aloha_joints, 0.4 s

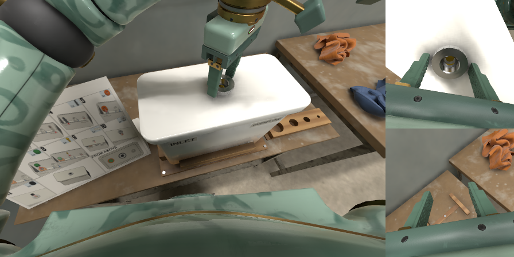R joints 105 71 -69 107 80 -96 -97, 618 -452 372, 76 -31 -57, -37 -93 1, 60. L joints 108 -6 -69 89 152 -145 -157, 406 -89 301, 0 1 -100, -74 67 0, 65. Torso joints 221. Base. Camera 183 -5 505, 47 -4 -88, -8 -100 0
[1.886, -0.113, -1.196, 1.551, 2.655, -2.532, -2.748, 0.60, 1.828, 1.241, -1.196, 1.874, 1.396, -1.667, -1.691, 0.54, 0.221, 0.000, 0.000, 0.000]

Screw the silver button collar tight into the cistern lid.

[2.043, -0.065, -1.359, 1.550, 2.593, -2.215, -2.137, 0.60, 1.830, 1.240, -1.195, 1.874, 1.398, -1.670, -1.690, 0.54, 0.220, 0.000, 0.000, 0.000]
